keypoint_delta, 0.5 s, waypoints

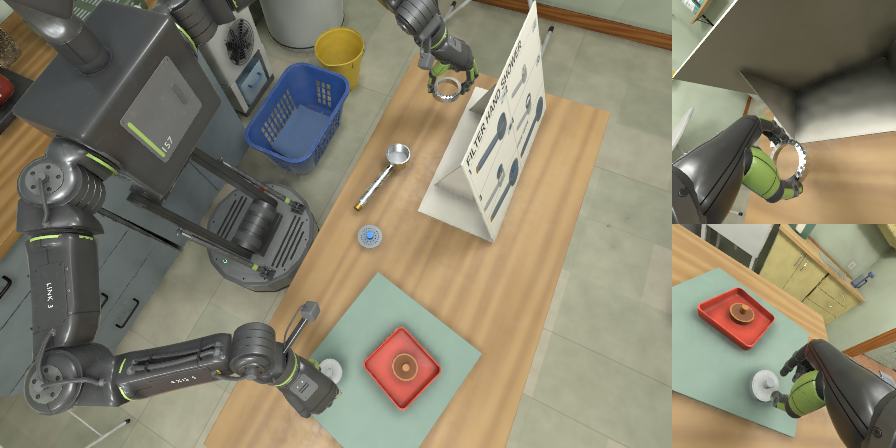R -90 721 -76, 0 100 1, 72 1 -70, 14, tips 15 26 124, 15 67 126, 6 43 74, -10 40 66, -21 39 59. L 219 681 592, 0 100 -1, -100 0 3, 61, tips 15 -7 124, 24 -83 125, 6 -84 126, -10 -43 56, -22 -41 51. Base. Camera 783, -9 94 33, 100 9 0

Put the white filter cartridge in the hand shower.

R504524505498500503505500497t500501500i500501500m500500500r500501499l500500499 L500500500514500500485500502t503461492i499519498m500518497r500501500l501501501 B500500500
